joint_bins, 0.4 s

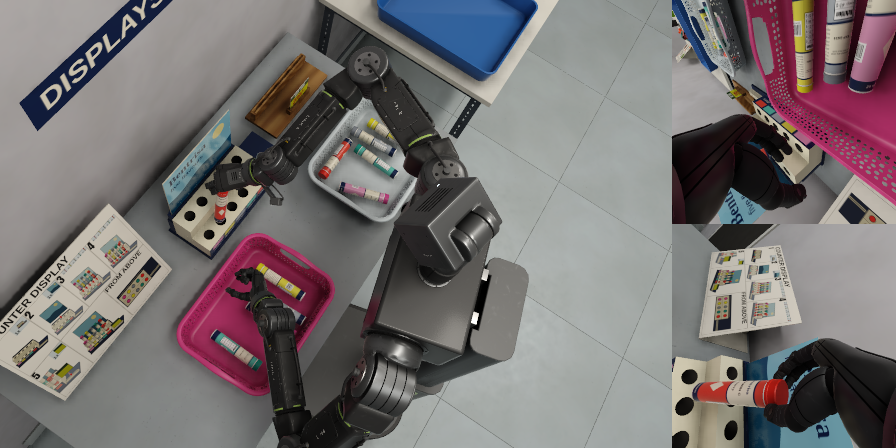R joints 84 51 -110 116 22 -49 57, 537 -158 273, 31 -18 -94, 80 57 15, 25, tips 13 20 104, 21 57 105, 6 57 105, -8 34 48, -18 34 43. L joints 12 34 -59 114 2 -38 -57, 433 30 159, 89 1 -46, 16 93 33, 35, tips 13 -15 105, 20 -63 106, 5 -63 105, -8 -33 55, -18 -33 48. Torso joints 909. Base. Camera 262 393 1641, -1 -38 -93, -94 -31 14

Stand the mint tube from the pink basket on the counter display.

141 162 109 137 107 169 80 32 128 128 128 128 128 128 128 128 128 128 128 128 128 128 128 146 170 115 134 210 144 122 110 128 128 128 128 128 128 128 128 128 128 128 128 128 128 129 128 128 128 128
